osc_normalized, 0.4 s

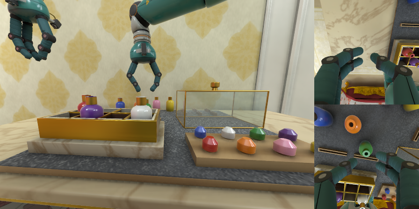R 562 84 927, 1 -5 -100, 27 -96 5, 35, tips 0 -27 145, 12 25 146, -12 25 147. L 465 375 1020, 1 -1 -100, -1 -100 1, 13, tips 0 16 146, 12 -14 147, -12 -14 147. Base. Head 5 8. Camera 182 8 918, 99 9 -14, 9 -100 0

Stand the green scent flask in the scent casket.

[0.001, 0.003, -0.036, 0.000, 0.000, 0.000, 0.47, 0.000, 0.009, 0.001, 0.000, -0.014, 0.000, 0.000, -0.017, 0.000, 0.000, 0.000, 0.000, 0.000, 0.000, 0.000, 0.80, 0.000, 0.000, 0.000, 0.000, 0.000, 0.000, 0.000, 0.000, 0.000, 0.000, 0.000, 0.000, 0.000, 0.000]
